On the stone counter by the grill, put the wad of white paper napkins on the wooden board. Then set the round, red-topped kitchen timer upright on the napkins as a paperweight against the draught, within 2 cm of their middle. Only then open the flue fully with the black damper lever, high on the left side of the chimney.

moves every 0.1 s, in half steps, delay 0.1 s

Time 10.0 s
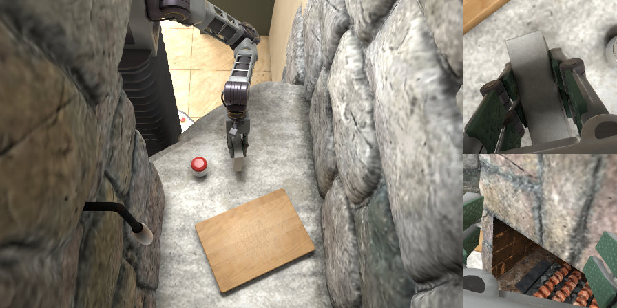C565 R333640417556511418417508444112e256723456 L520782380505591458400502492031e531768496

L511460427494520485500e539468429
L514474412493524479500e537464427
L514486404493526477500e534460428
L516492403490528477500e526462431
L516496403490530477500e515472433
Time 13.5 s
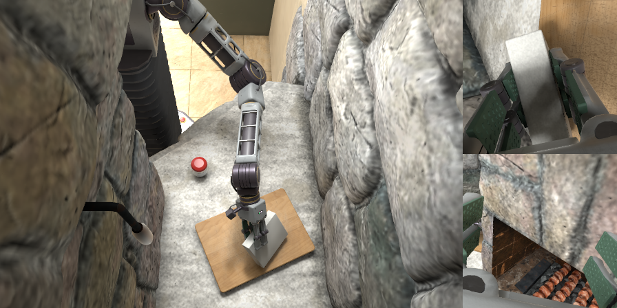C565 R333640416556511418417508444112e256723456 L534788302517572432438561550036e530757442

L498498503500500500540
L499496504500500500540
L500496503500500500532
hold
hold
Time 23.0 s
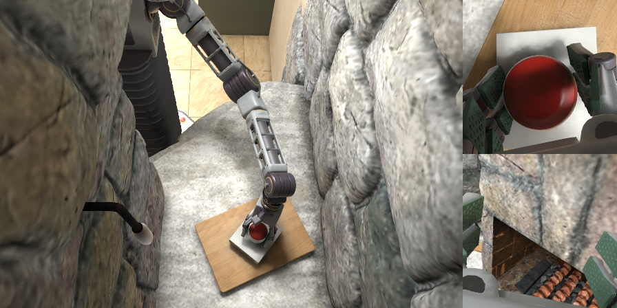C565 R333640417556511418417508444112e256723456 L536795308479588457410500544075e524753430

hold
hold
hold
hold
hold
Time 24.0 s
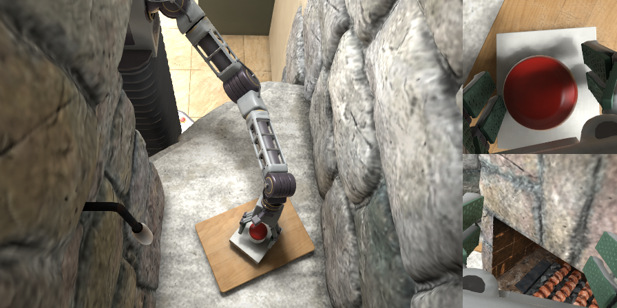C565 R333640416556511418417508444112e256723456 L536794308479588457410500544092e524753430

L503434512497500500500
L502414514496502502496
L493398509491504508500
L482394501484506513495
L471396492480508519500e496492492
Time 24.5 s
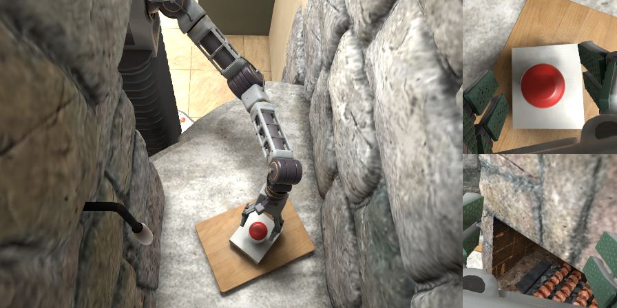C565 R333640417556511418417508444112e256723456 L535774310475584453411499546084e528750432

L464396484474510523494e488498486
L459398481473510525500e487498484
L458400482473510525494e484500482
L458396482470510525500
L458396482470510525494
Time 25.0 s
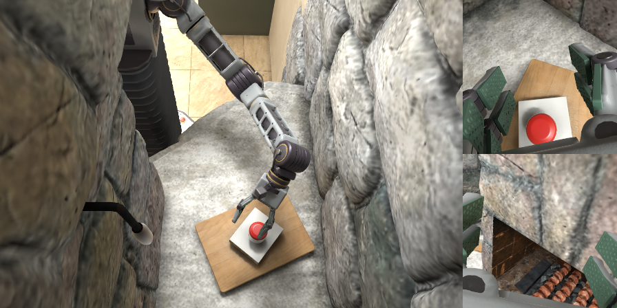C565 R333640416556511418417508444112e256723456 L524744304452561437417492555071e525749429

L460398483470510525500
L460398483470510525494
L457396484470510525500e467494464
L458396482473510525494
L458398482473510525500
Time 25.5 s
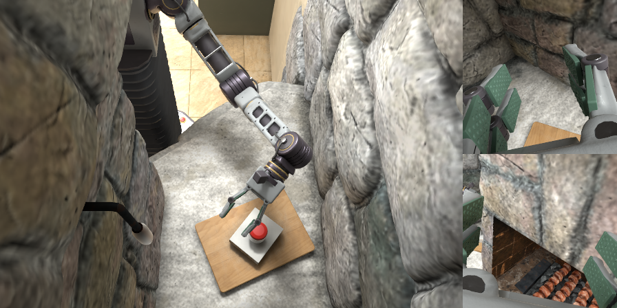C565 R333640417556511418417508444112e256723456 L514719299436533430424490564057e520748423

L460398483470510525497
L460398486470510525500
L460398486470510525500e457478458
L460396486470510525500e451472456
L458396485472510526500
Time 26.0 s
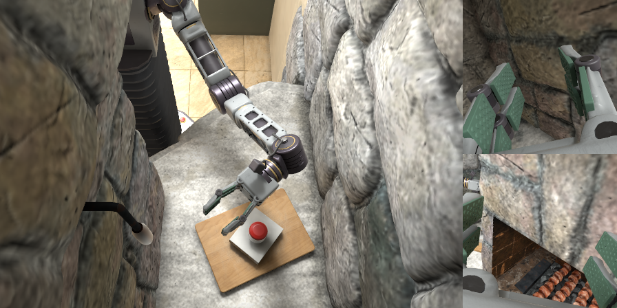C565 R333640417556511418417508444112e256723456 L503693294426499433433492574051e511744414

L460396483472508526500
L461400485471508523500
L464402487473508522500
L467410490475508521500
L474434495481506518500
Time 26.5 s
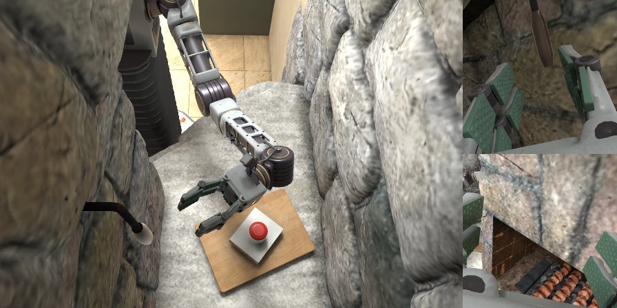C565 R333640416556511418417508444112e256723456 L493666289424467444441498581051e500733404

L482456496489504511500
L494478501
L500490503499500502500
hold
hold
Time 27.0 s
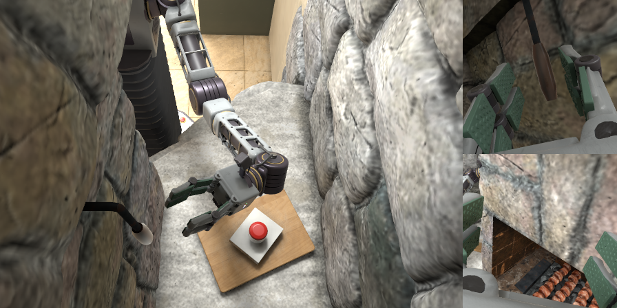C565 R332640417556511418417508444112e256723456 L490658288425457449444500583051e496726400

L501498506
hold
L493496499
L482494491
L462490480499500502500
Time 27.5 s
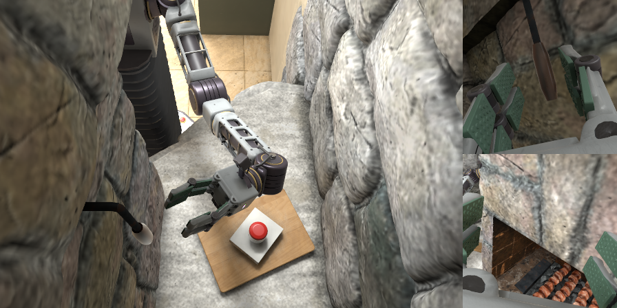C565 R333640417556511418417508444112e256723456 L489658287425457449444500583051e496726400

L444486468
L436482462
L442484467
L457486477
L474490487
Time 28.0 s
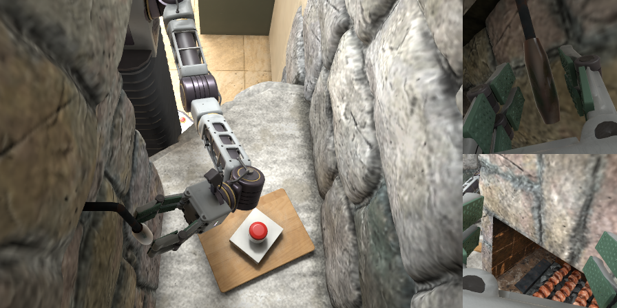C565 R332640416556511418417508444112e256723456 L474655277425457449444500583051e490718397

L490492497
hold
hold
L502498507500500500460
L501498506500500500460
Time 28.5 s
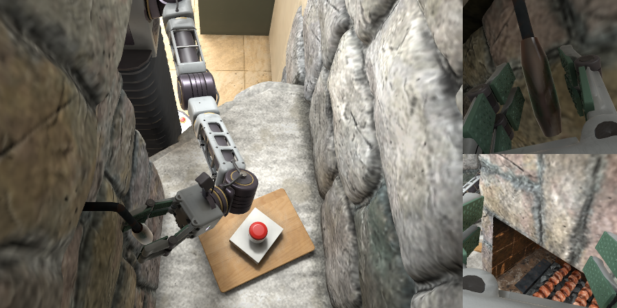C565 R333640417556511418417508444112e256723456 L472654276426457449444500583051e488714396

L501496506500500500460
L501496506500500500460
L503496505499498502475
hold
hold
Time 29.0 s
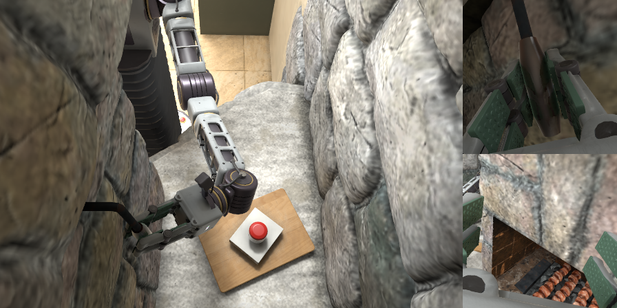C565 R332640417556511418417508444112e256723456 L472654276426456449444500583025e488714396

hold
L504496511506500499500e496504502
L505496519511500499500e496524505
L505494532520500501500e502546507
L505492545527500501500
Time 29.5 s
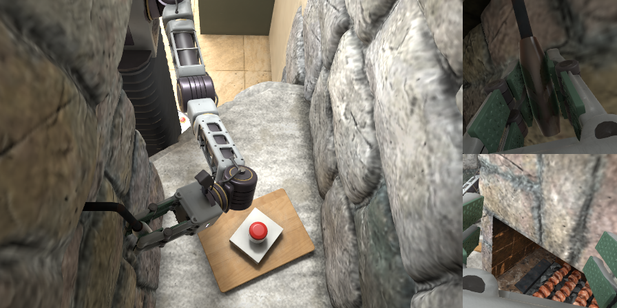C565 R332640416556511418417508444112e256723456 L472654277425460447444496583025e487717396

L506488553534500502500
L507484559537500501500
L507482559537500501500
L505478558539500503500
L507474556539502503500
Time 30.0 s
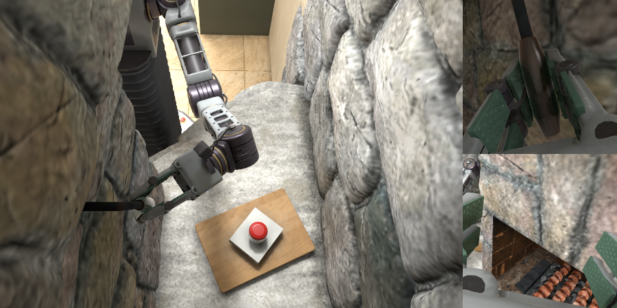C565 R332640416556511418417508444112e256723456 L471652290426479436443471577025e494729400

L506470553539502503500e525476504
L506466553539500503500
L506464551539500503500
L506460548539500503500
L506458548539500503500
